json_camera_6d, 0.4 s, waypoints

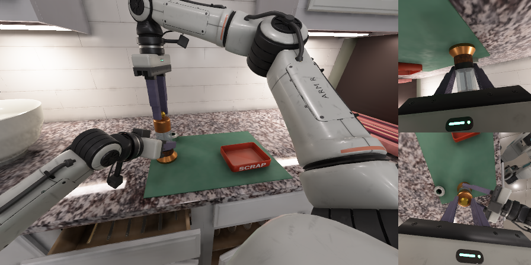R -123 -63 457, 0 88 48, -21 47 -86, 38. L -122 40 515, 26 3 97, -96 -14 26, 52. Base. Head -46 29. Camera 350, 0 -88 -48
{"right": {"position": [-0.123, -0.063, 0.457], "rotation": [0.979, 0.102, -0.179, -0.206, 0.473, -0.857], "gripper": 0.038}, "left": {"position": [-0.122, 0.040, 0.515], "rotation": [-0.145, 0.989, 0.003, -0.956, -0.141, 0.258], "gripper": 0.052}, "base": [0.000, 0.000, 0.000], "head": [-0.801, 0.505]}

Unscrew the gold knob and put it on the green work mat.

{"right": {"position": [-0.123, -0.063, 0.457], "rotation": [0.392, 0.442, -0.807, -0.920, 0.186, -0.345], "gripper": 0.038}, "left": {"position": [-0.122, 0.040, 0.515], "rotation": [-0.143, 0.990, 0.002, -0.956, -0.139, 0.259], "gripper": 0.040}, "base": [0.000, 0.000, 0.000], "head": [-0.801, 0.505]}
